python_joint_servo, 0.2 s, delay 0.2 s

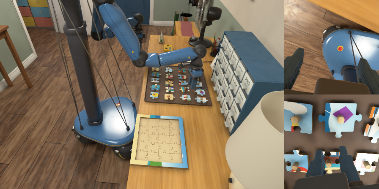R joints 10 21 85 0 -106 -12, 551 -296 50, -1 0 -100, 3 -100 0, 28. L joints 10 -21 132 0 -111 -9, 290 250 53, 0 0 -100, 0 -100 0, 94. Torso joints 625. Base. Camera 131 -1174 750, 10 76 -64, 99 -13 0
right.servo_j([0.168, 0.363, 1.481, -0.002, -1.850, -0.201])
right.gripper.move(0.028)
left.servo_j([0.166, -0.373, 2.308, 0.002, -1.932, -0.166])
left.gripper.move(0.094)
torso.move(0.625)
base.move(0.000, 0.000, 0.000)

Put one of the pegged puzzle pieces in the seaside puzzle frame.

right.servo_j([0.059, 0.524, 1.219, -0.003, -1.740, -0.101])
left.servo_j([0.166, -0.374, 2.309, 0.003, -1.933, -0.165])
